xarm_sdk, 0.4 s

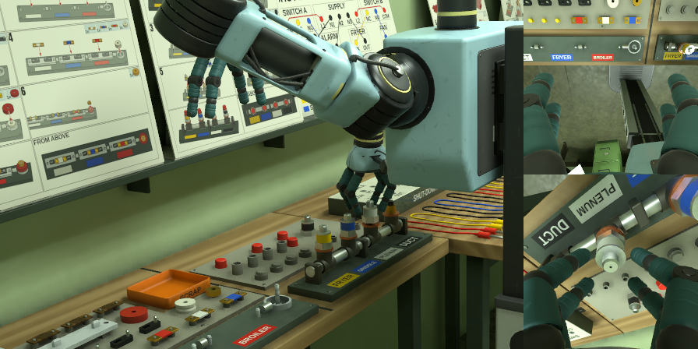R 373 -245 105, 11 -7 -99, 52 85 0, 39, tips 18 -28 131, 19 28 131, -19 27 131, -19 -27 131. L 359 202 388, 0 0 -100, 0 -100 0, 112, tips 19 66 131, 19 -66 131, -19 -66 131, -19 66 131. Base. Camera -544 1279 597, 60 -77 -23, -79 -60 -5
right.set_servo_cartesian([372.8, -245.1, 105.2, -180.0, 7.7, 148.4])
right.set_gripper_position(300)
right.move_thumb(18.2, -27.9, 131.2)
right.move_index(18.6, 27.7, 130.8)
right.move_middle(-18.6, 27.4, 131.1)
right.move_ring(-18.6, -27.2, 130.9)
left.set_servo_cartesian([358.7, 202.0, 388.4, 180.0, 0.1, 0.1])
left.set_gripper_position(850)
left.move_thumb(18.6, 66.1, 131.0)
left.move_index(18.6, -66.1, 131.0)
left.move_middle(-18.6, -66.1, 131.0)
left.move_ring(-18.6, 66.1, 131.0)
base.move(0.0, 0.0, 0.0)

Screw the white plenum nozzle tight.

right.set_servo_cartesian([374.3, -229.1, 105.5, -180.2, 6.8, 206.8])
right.set_gripper_position(299)
right.move_thumb(18.2, -27.8, 131.2)
right.move_index(18.6, 27.6, 130.9)
right.move_middle(-18.6, 27.5, 131.1)
right.move_ring(-18.6, -27.4, 130.3)
left.set_servo_cartesian([358.8, 202.0, 388.4, 180.0, 0.1, 0.1])
